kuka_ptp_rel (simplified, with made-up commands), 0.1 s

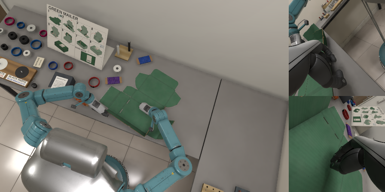R joints 77 27 -86 86 79 -41 -38, 550 -26 31, 30 1 -96, 5 100 3, 0, tips 16 42 123, 21 53 124, 4 50 122. L joints 28 58 -36 123 84 -63 -42, 363 179 37, 1 -9 -100, -12 99 -9, 15, tips 16 -26 106, 18 -67 105, 6 -44 72. Torso joints 272. Base. Camera 146 -209 1381, 32 17 -93, 58 -81 5

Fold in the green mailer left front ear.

R: PTP_REL {A1 -0.72, A2 -0.42, A3 -0.03, A4 -1.23, A5 0.30, A6 0.56, A7 -1.16}
R: GRIP(0.1)
L: PTP_REL {A1 -0.15, A2 -0.24, A3 -0.17, A4 -0.66, A5 -0.01, A6 0.18, A7 -0.62}
L: GRIP(28.1)
L: SET_index({index_x 0.2, index_y -2.4, index_z 0.0})
